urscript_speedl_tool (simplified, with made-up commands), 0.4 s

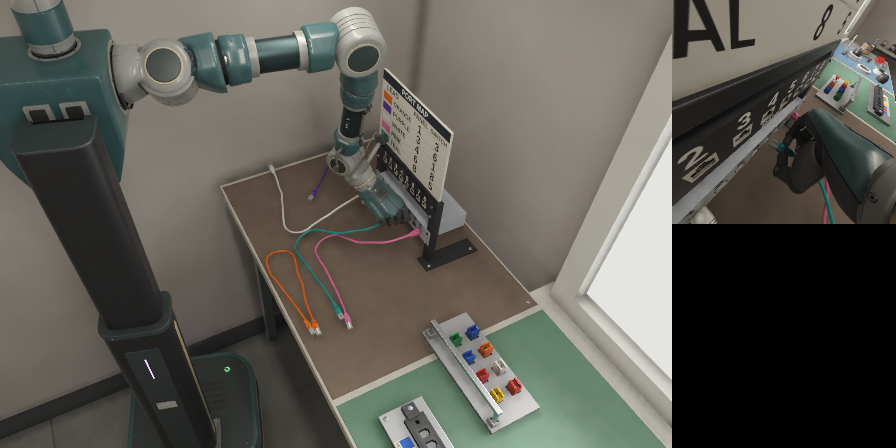R 146 1018 976, 21 96 20, 70 -1 -72, 2, tips 18 35 106, 18 59 108, 6 46 62, -11 44 55, -23 42 50. Base. Camera 1908, 0 73 68, 100 0 0

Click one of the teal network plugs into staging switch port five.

speedl(in_tool([0.008, 0.002, 0.006, 0.01, -0.04, -0.07]), a=5)
rq_move(255)
set_thumb([0.000, 0.000, 0.000])
set_index([0.000, 0.000, 0.000])
set_middle([0.000, 0.000, 0.000])
set_ring([0.000, 0.000, 0.000])
set_little([0.000, 0.000, 0.000])
set_base([0.000, 0.000, 0.000])
